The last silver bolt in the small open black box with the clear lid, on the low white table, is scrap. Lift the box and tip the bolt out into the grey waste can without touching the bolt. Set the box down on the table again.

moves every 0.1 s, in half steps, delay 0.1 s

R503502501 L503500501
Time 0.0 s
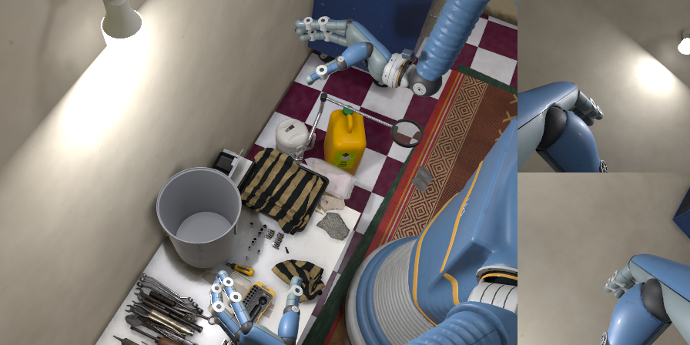C561 R540790501402517490490502599154t526483696i537667699m507668700r478668694e635685485 L509822352490517598596527506154t526517696i537333699m507332700r478331694e542725270

R503508501 L503506501
R503522501e502516499 L503520501e502514504
R503540501e502534499 L503540501e501532502
R502554499e504548498 L502554499e502546504
R502554499e508550499 L502554499e504548505
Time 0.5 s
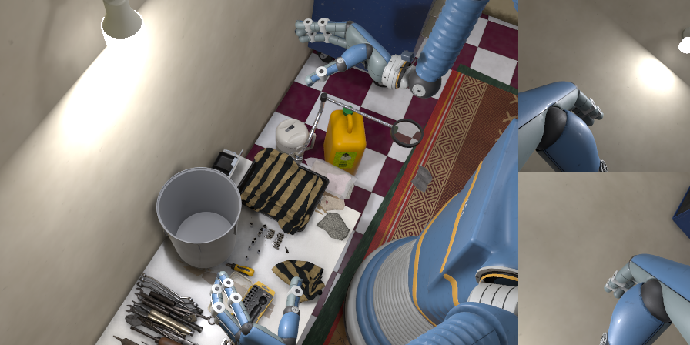C561 R540794502402517489490502599154t526483696i537667699m507668700r478668694e635690485 L509826352490517598596527505154t526517696i537333699m507332700r478331694e542730269

R503540501e512538497 L503540501e504534505
R503522501
hold
hold
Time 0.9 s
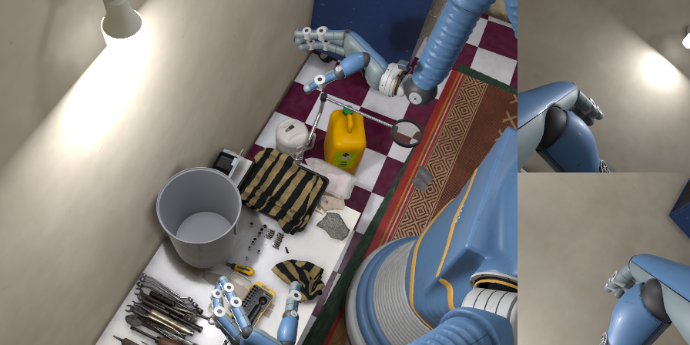C561 R540800501402517490490502599154t526483696i537667699m507668700r478668694e636695485 L509832352490517598596527506154t526517696i537333699m507332700r478331694e543735269

hold
hold
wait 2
Ri499500500m500494500r500499500
Ri496500500m500463495r500476502
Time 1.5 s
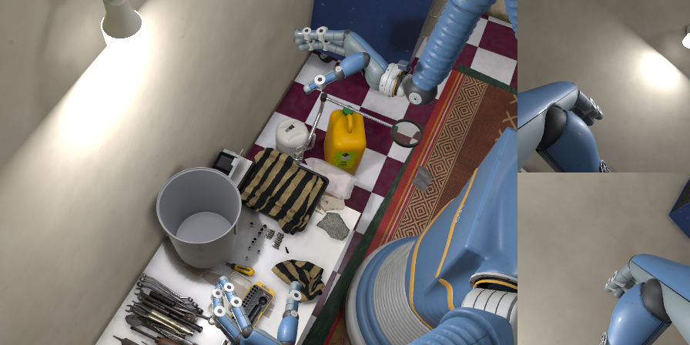C561 R540800501402517490490502599154t526483696i537667699m507668700r478668694e636695485 L509832352490517598596527506154t526517696i537333699m507332700r478331694e542735269

Ri492500499m501420467r500432487
Ri491500499m503418437r503402443
Rm504447433r504425417
R503502501m503480459r504467429
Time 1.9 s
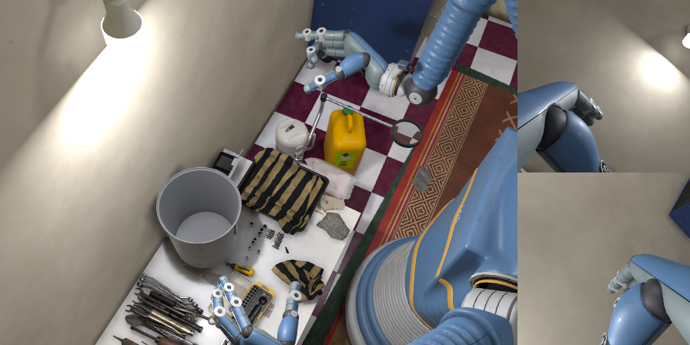C561 R540800501402517489490502599113t527483696i527667697m510576641r480568641e636695485 L509832352490517598596527506154t526517696i537333699m507332700r478331694e542735269

Rr501498471
Rm500497491r500500491
Rt500501500i500493502r500500497
R500512500t500510502i500483502
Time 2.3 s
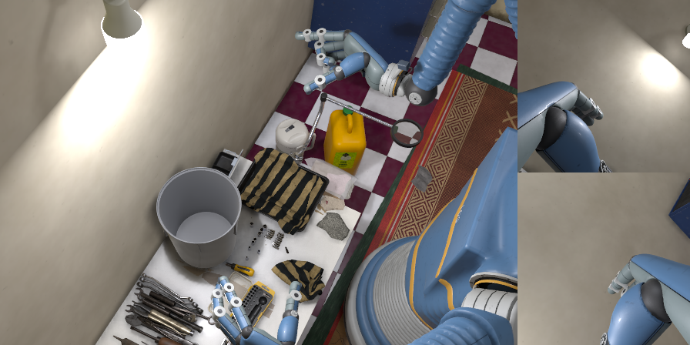C561 R540800501402517490490502599110t527482696i527666698m511570621r482564608e635695485 L509832352490517598596527506154t526517696i537333699m507332700r478331694e542735269

R496524500498502496500t500513502i500482502r500500498
R489546500497504493500t500514501i500487500
R482564499495504489500i500489500
R478582500492506486500i500488500
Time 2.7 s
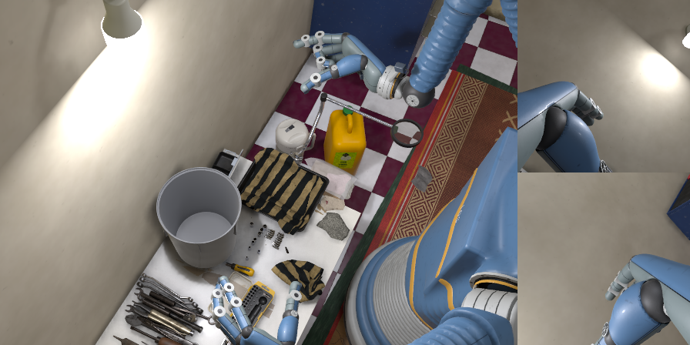C561 R538804501402519490491503600087t527495698i527646700m511570620r482564607e633696485 L509832352490517598596527506154t526517696i537333699m507332700r478331694e542735269

R474592500492506486500i500488500e446540497
R472596501491508484500t500503498i500488500
R472598497492508482500t500511500i500488500
R473596498491508480500t500513500i500488500
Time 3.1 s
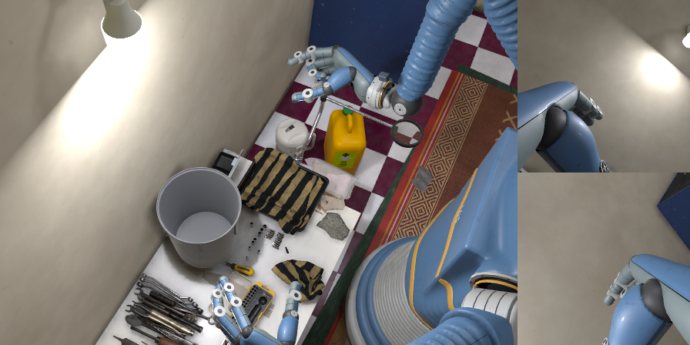C561 R533821501404527493495508600071t527503698i527629700m511570620r482564607e622706485 L509832352490517598596527506154t526517696i537333699m507332700r478331694e543735270

R473596498491508478500t500512500i500488500
R474596500491508478500t500511500i500488500
R473596498490508476500t499511500i500488500
R471594497490510476500t500511500i501488500e464532483
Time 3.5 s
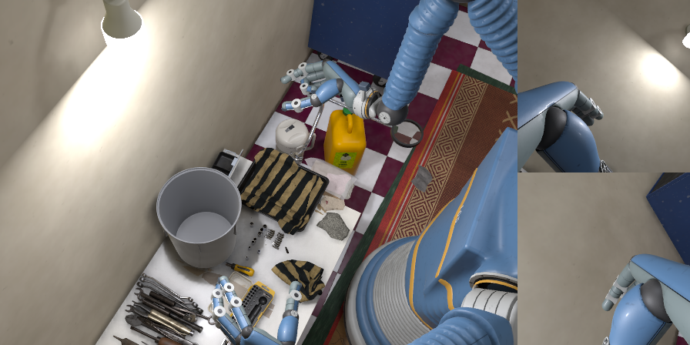C561 R529835501407536496500513599051t527516698i527616700m511570620r482564607e616711485 L509832352490517598596527506154t526517696i537333699m507332700r478331694e543735270

R471594499490510476500t500511500i501488500e465530480
R471596499489510474500t500511500i500494500
R471596499489510474500t500512500i500495500
R471594499489510474500t500514500
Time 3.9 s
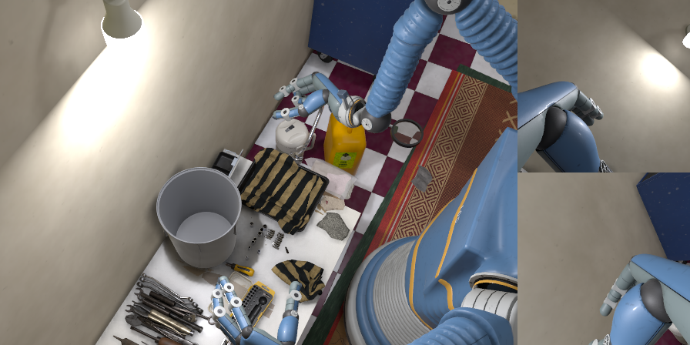C561 R524854501413549498509519598030t526532698i528605700m511570620r482564607e608720482 L509832352490517598596527506154t526517696i537333699m507332700r478331694e543735270

R471594497489510474500t500514500
R471594497489510474500t500507500
R471594499488510472500t500505498i501492498m500500498r500500498
R471594499488510472500t500504500i500499500m500501500r500501500
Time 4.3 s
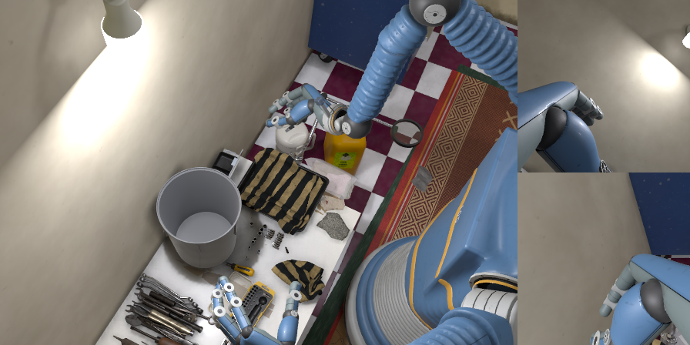C561 R519870501420561500517523596016t527544698i529601700m511570619r482564606e602727480 L509832352490517598596527506154t526517696i537333699m507332700r478331694e543735270

R471594499487512471500t500505499i500495499m500500499r500500499
R470594500488512472500t500511498i501492498m500500496r500501496
R470594500488512472500t500501500i500503500m500500501r500500501
R470596500488512472500i499506501
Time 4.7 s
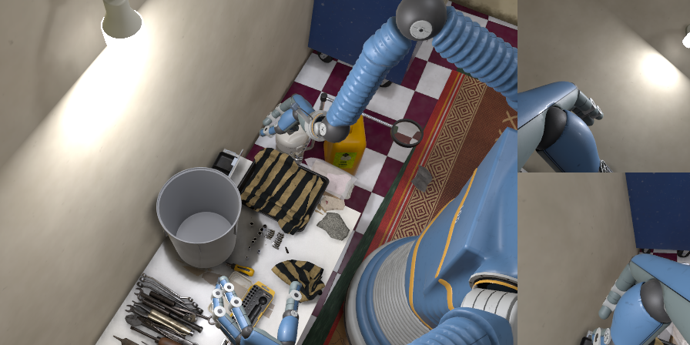C561 R515884501430571500526526593004t527552696i530594698m511570616r482565603e598733477 L509832352490517598596527506154t526517696i537333699m507332700r478331694e543735270

R470594500486512471500
R470592500486510471500t500498501
R470590500486510473500
R475578502490508476500
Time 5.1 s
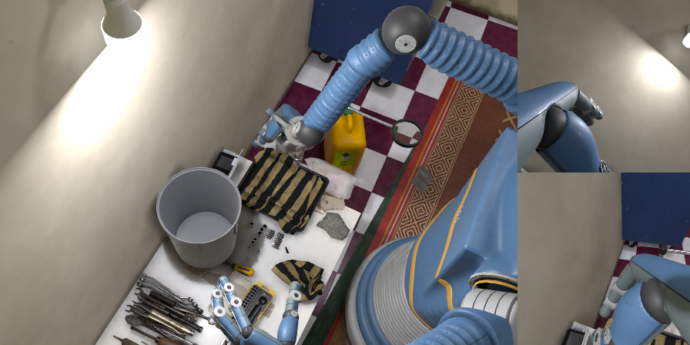C561 R510899501442581499537528589012t526548698i528602700m511570620r482565607e592745477 L509832352489517598596527506154t526517696i537333699m507332700r478331694e543735270

R480564500490508482500
R489542500493504490500
hold
hold
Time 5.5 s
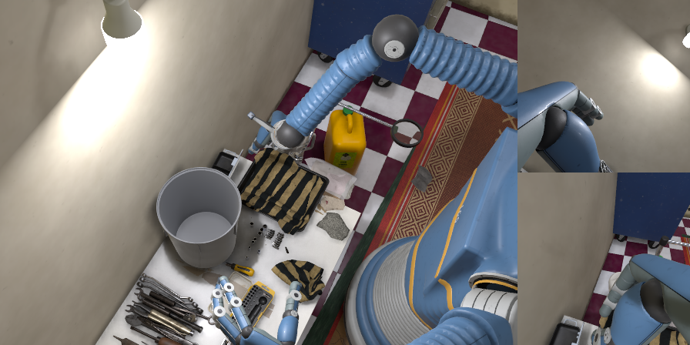C561 R507910501451587497544528585012t526548698i528602700m511570620r482565607e590758483 L509832352490517598596527506154t526517696i537333699m507332700r478331694e543735270

hold
hold
R503502501500500500500
hold
hold
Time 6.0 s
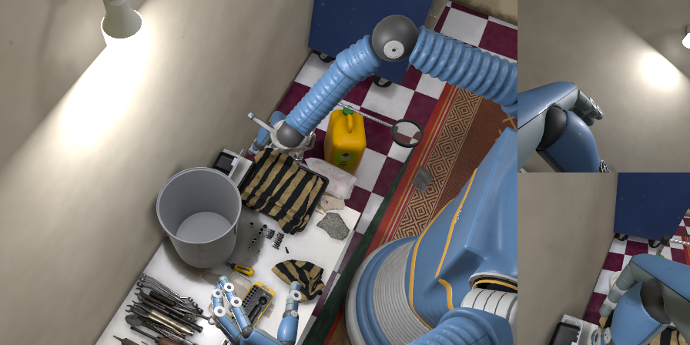C561 R507910501451587497544528586012t526548698i528602700m511570620r482565607e590758483 L509832352490517598596527506154t526517696i537333699m507332700r478331694e543735269

R491498515
R480496530
R463498557502496499500
R451506573501494497500
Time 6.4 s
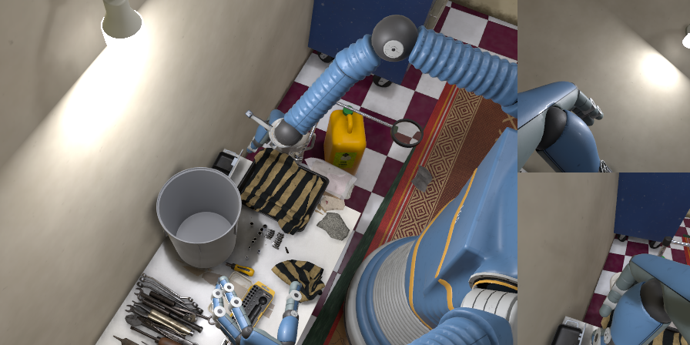C561 R505910503451587497544528586012t526548698i528602700m511570620r482565607e590759484 L509832352490517598596527506154t526517696i537333699m507332700r478331694e543735269

R439528580501490497500e500568537
R434554574500488496500
R435582552
R443602529
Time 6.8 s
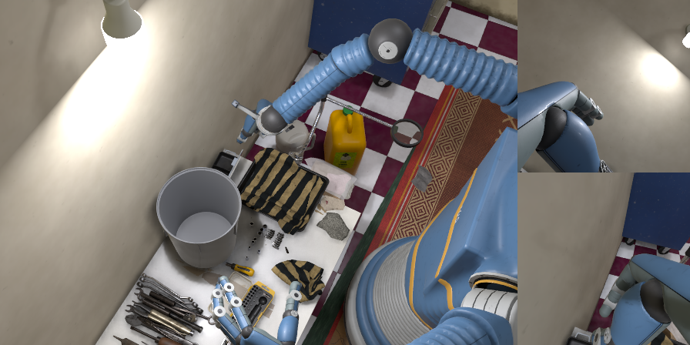C561 R494916516455589494540526588012t526548698i528602700m511570620r482565607e590774491 L509832352490517598596527506154t526517696i537333699m507332700r478331694e543735270

R455610506
R465608495
R475592491
R481572491
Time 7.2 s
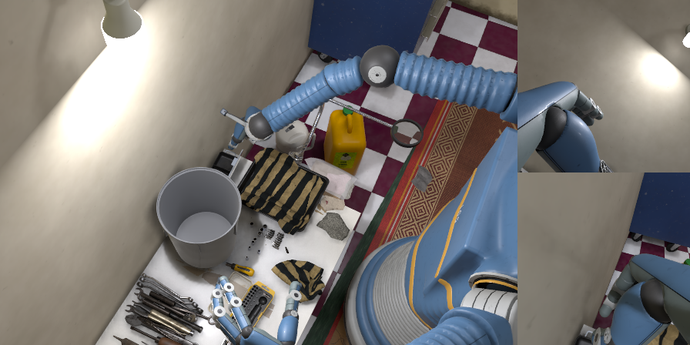C561 R488932517456590493539526588012t526548698i528602700m511570620r482565607e589792489 L509832352490517598596526506154t526517696i537333699m507332700r478331694e543735270

R489544494
hold
hold
hold
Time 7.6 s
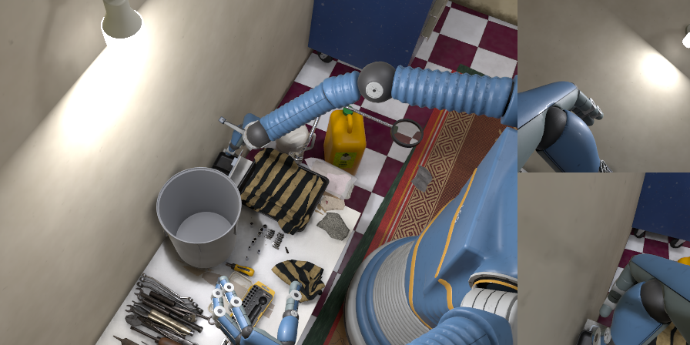C561 R486939516454589494539526588012t526548698i528602700m511570620r482565607e589804485 L509832352490517598596527506154t526517696i537333699m507332700r478331694e543735269

hold
hold
R497516497
R494530496
R491540493
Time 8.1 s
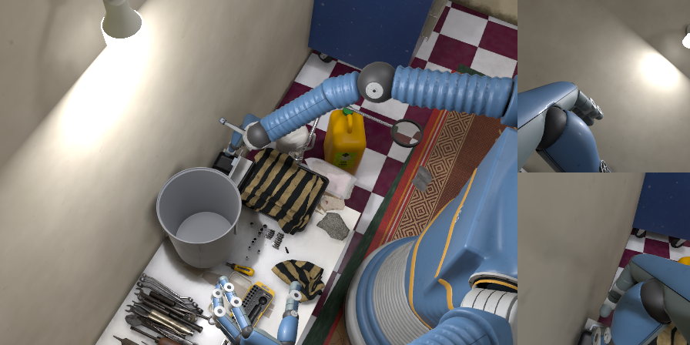C561 R486939516454589494539526589012t526548698i528602700m511570620r482565607e589804485 L509832352490517598596527506154t526517696i537333699m507332700r478331694e543735269

R491542493
R491532495
R494526496
hold
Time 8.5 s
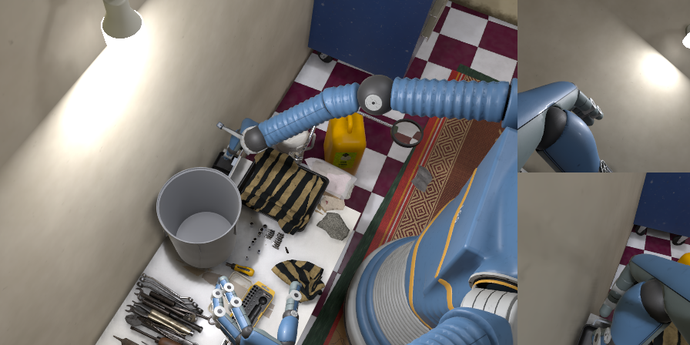C561 R484945515455589494539526588012t526548698i528602700m511570620r482565607e590814481 L509832352490517598596527506154t526517696i537333699m507332700r478331694e543735269

hold
hold
hold
hold
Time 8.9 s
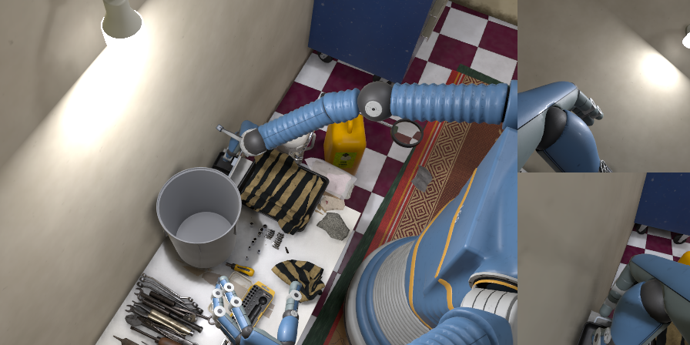C561 R483947515454589494539526588012t526548698i528602700m511570620r482565607e590817480 L509832352490517598596527506154t526517696i537333699m507332700r478331694e543735269

R503502501t500505500i500496500
R503504501
Rt500505500i501496500
R502506499t500504500i501496500
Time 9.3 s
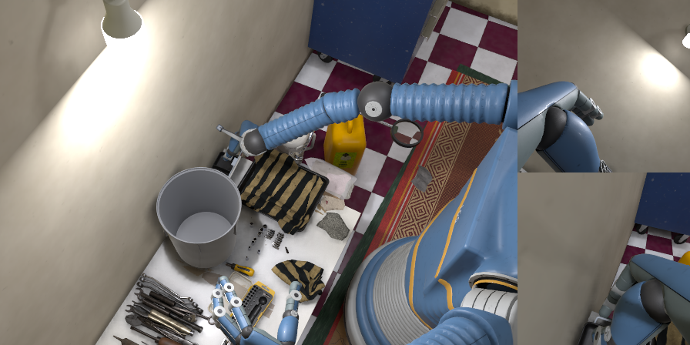C561 R483947515454589494539526588006t527552698i529598700m511570620r482565607e591818480 L509832352490517598596527506154t526517696i537333699m507332700r478331694e543735269

Rt500504500i501496500
Rt500504500i500496500
Rt500504500i500496500
Rt500503499i500498499r500500499
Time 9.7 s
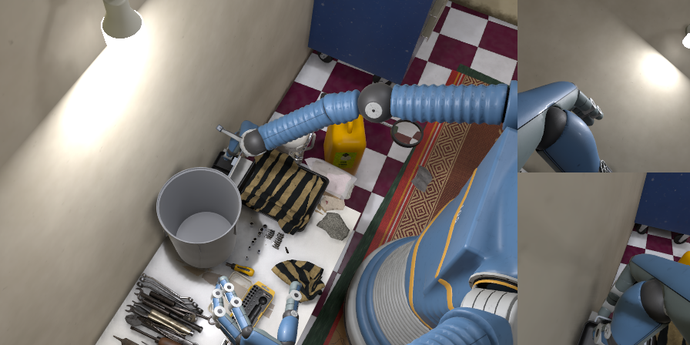C561 R483948515454589494539526588001t527556698i529594700m511570620r482565607e591819479 L509832352490517598596527506154t526517696i537333699m507332700r478331694e543735269

Rt500510497i501491497m500500496r500500496
Rt501517494i502485494m500499495r500500495
Rt501512496i502489496m500499495r500500495
Rt500506498i501494498m500500495r500500495
Rt500505499m500500495r500500495
